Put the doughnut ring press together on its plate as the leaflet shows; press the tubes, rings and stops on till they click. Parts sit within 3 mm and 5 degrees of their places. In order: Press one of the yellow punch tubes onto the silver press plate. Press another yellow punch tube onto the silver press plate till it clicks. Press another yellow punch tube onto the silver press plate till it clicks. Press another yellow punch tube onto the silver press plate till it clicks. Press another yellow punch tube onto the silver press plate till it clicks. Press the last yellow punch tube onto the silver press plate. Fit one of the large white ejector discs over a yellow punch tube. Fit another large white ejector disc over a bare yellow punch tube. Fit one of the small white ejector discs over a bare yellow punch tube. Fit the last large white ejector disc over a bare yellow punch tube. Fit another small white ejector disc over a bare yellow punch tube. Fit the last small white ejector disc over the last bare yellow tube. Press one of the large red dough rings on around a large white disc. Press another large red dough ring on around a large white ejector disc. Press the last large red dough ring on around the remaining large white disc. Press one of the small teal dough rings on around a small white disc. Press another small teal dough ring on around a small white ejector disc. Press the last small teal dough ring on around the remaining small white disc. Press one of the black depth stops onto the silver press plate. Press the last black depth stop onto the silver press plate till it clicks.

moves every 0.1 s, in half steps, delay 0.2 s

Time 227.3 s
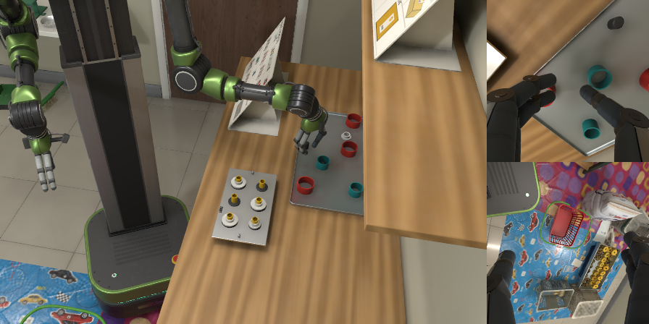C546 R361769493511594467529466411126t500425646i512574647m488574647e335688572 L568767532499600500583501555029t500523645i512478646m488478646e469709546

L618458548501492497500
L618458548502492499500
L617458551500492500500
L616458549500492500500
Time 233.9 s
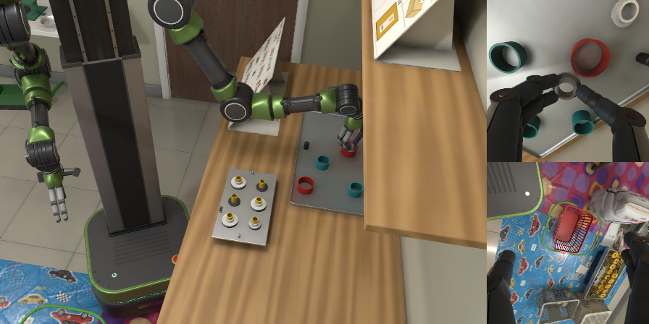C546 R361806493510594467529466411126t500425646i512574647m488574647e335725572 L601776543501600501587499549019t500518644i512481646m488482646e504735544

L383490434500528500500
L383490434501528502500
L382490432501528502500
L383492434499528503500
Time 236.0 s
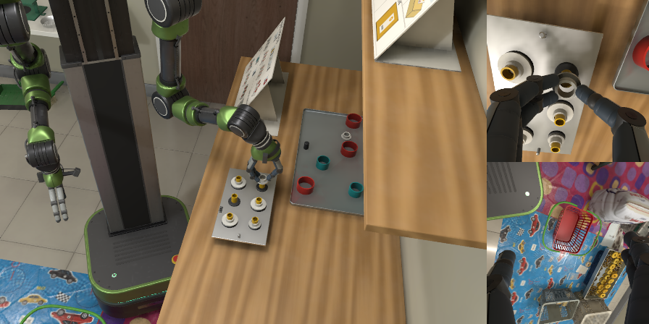C546 R361806493511594467529466411126t500425646i512574647m488574647e335725572 L527775502500600499599500489019t500518644i512481646m488482646e449746558

L501512497
L499512498
L499516498
L499522498
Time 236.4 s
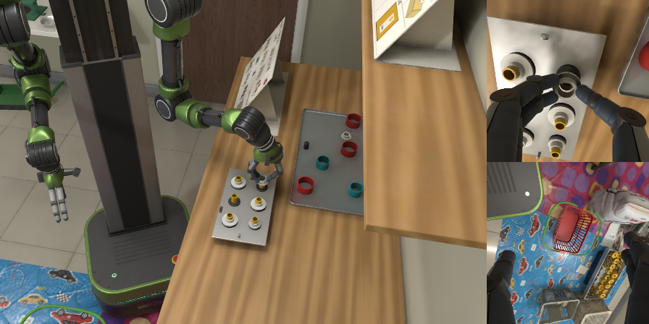C546 R361806493511594467529466411126t500425646i512574647m488574647e335725572 L527776502494600503599506489019t500518644i512481646m488482646e452746555

L498528496
L498528496
L498524496
L499518498
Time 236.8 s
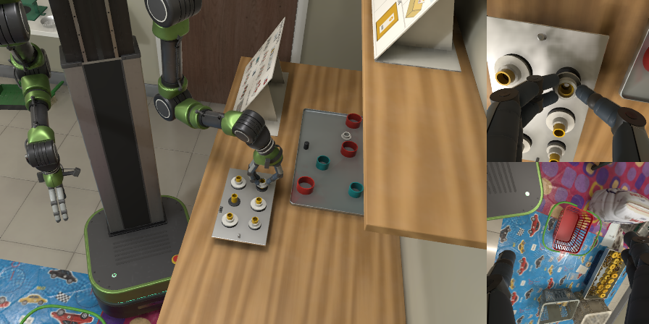C546 R361806493511594467529466411126t500425646i512574647m488574647e335725572 L527780502494600503599506489019t500518644i512481646m488482646e451746556

L499512498t500496499i500503499m500502500
Lt500499500i500501500m500501500
L498506496t500501500i500499500m500499500
Lt500502500i500498500m500498500
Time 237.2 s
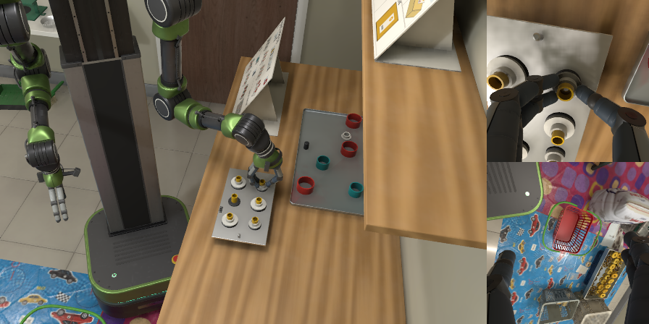C546 R361806493511594467529466411126t500425646i512574647m488574647e335725572 L527782502494600503599506489020t500518644i512481646m488482646e450746557

Lt500503500i500496500m500496500
L499504498t500503500
hold
Li500497500
L499498498t500501500
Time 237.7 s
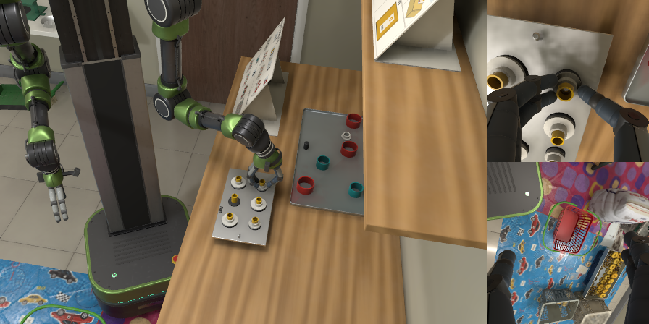C546 R361807493511594467529466411126t500425646i512574647m488574647e335725572 L527783502494600503599506489025t500521645i512479646m488479646e450746557

L499484498t500502500m500499500
L499466498t500501501m500499501
L506454504502496499500t500497500i500503500m500501500
L516452512502492499500t500500501i500501501m500500501
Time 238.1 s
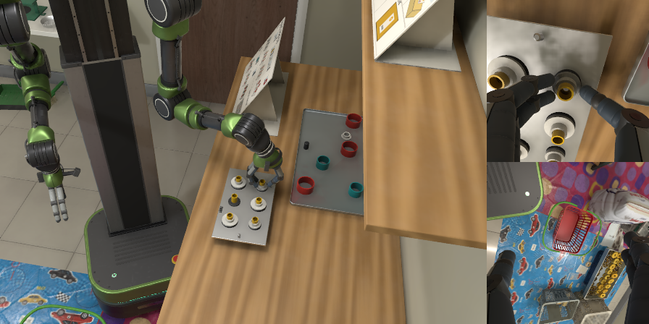C546 R361806493511594467529466411126t500425646i512574647m488574647e335725572 L527782502494600503599506489029t500523645i512476646m488478646e450746557

L538462531500480500500t500498500i500502500m500502500
L556474547500468500500t500502500i500500501m500500501
L572486562500460500500t500501500
L579494568502456499500m500499500
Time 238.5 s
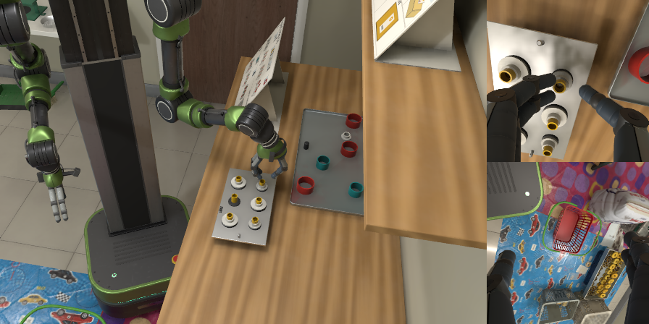C546 R361806493511594467529466411126t500425646i512574647m488574647e335725572 L531774506494600502600506496027t500522645i512478647m488478647e453746554

L580498572502454499500
L581500573501454497500i500500499
L581504573501454497500
L581506573501454497500
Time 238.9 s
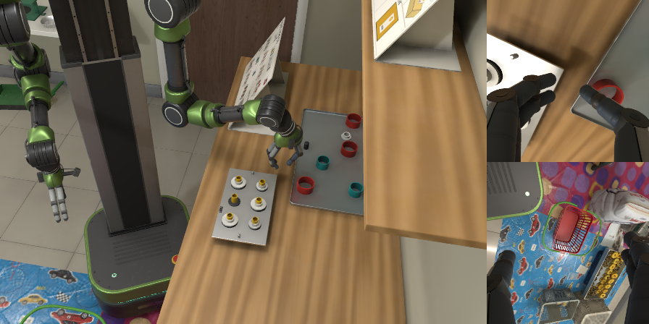C546 R361806493511594467529466411126t500425646i512574647m488574647e335725572 L542772516493600501598506519029t500523645i512477647m488478647e459747549

L580508572503454497500
L580508572502456495500
L580510572502456495500
L582510571502456495500
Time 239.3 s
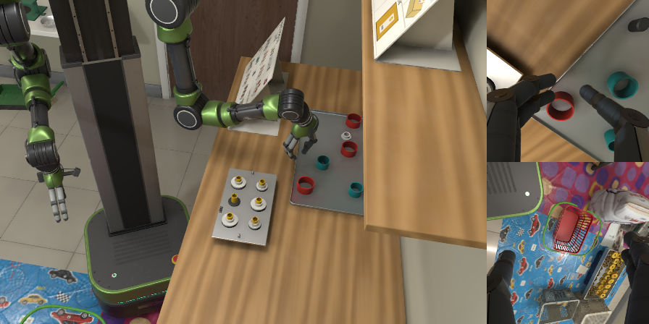C546 R361806493511594467529466411126t500425646i512574647m488574647e335725572 L558773531495600499588505548029t500523645i512478646m488477647e468746546

L582512571503454497500
L582512571503454497500
L580512572503454497500
L580510572503454497500
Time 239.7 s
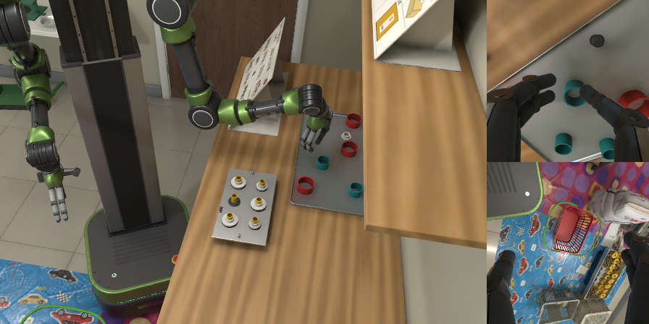C546 R361806493511594467529466411126t500425646i512574647m488574647e335725572 L573775543497600499572503570029t500523645i512478646m488477647e479744545

L580510572503454497500
L580512572503454497500
L580514572503454497500
L580516572503456497500
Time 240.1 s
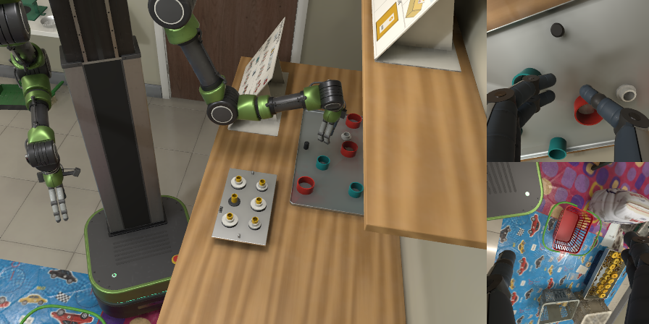C546 R361806493511594467529466411126t500425646i512574647m488574647e335725572 L587777556498600499550502587029t500523645i512478646m488477647e493740546

L579516570501456497500
L575520565502458499500
L560522552502466499500
L542522536502476499500
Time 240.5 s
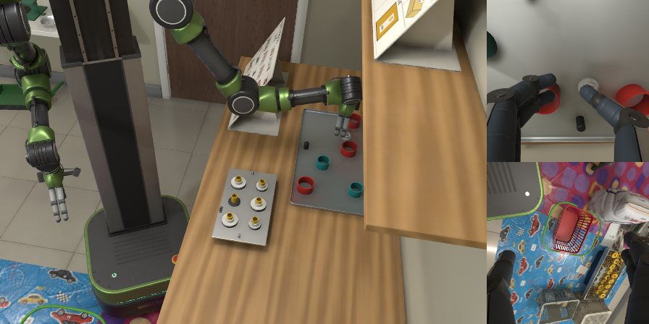C546 R361806493511594467529466411126t500425646i512574647m488574647e335725572 L599779567500600499528501596029t500523645i512478646m488477647e509732549

L522516519
hold
L500502500
hold
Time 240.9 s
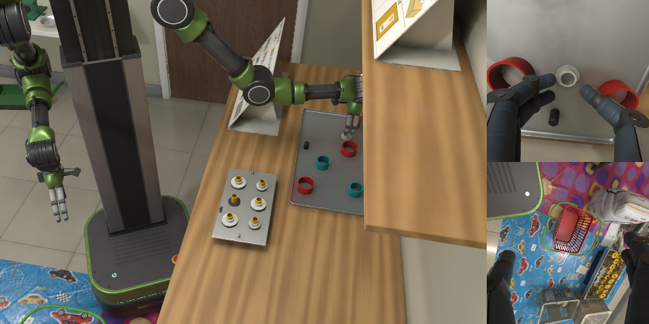C546 R361806493511594467529466411126t500425646i512574647m488574647e335725573 L608783575500600500512500599029t500523645i512478646m488477647e520724552

hold
L499512498
L497526499
L497536499
L499538498
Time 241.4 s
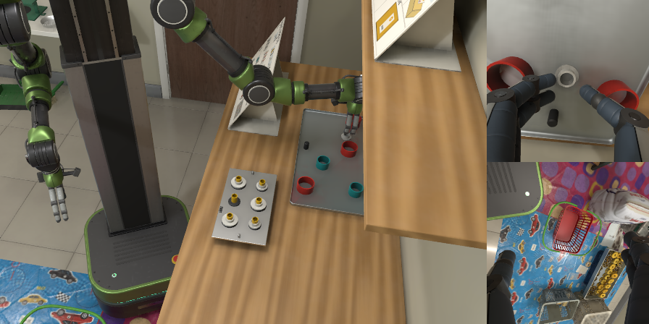C546 R361806493511594467529466411126t500425646i512574647m488574647e335725572 L608783576500600500512500599029t500523645i512478646m488477647e520724552

L498534496
L498528496t500496500i500503500m500504500
L498518496t500495500i500504500m500505500
L499510498t500495500i500504500m500505500
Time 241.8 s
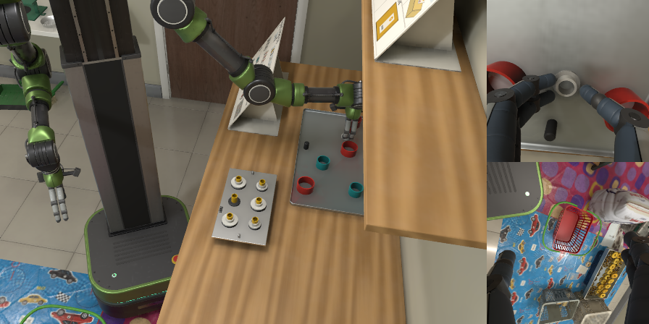C546 R361806493511594467529466411126t500425646i512574647m488574647e335725572 L608790576500600500512500599029t500523645i512478646m488477647e521723552

Lt500495500i500504500m500505500
Lt500499500i500501500m500501500
Lt500496498i500503499m500504498
Lt500493497i500505498m500506498
hold
L499500498
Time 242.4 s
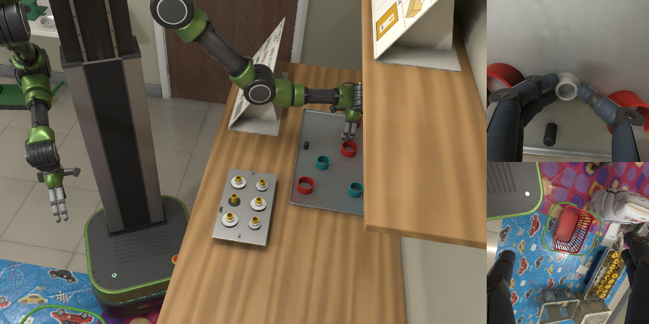C546 R361807493511594467529466411126t500425646i512574647m488574647e335725572 L608792576500600500512500599022t500519646i512480647m488480647e521723552

L498484496
L498464496
L495448494500502500500
L485442487500506500500
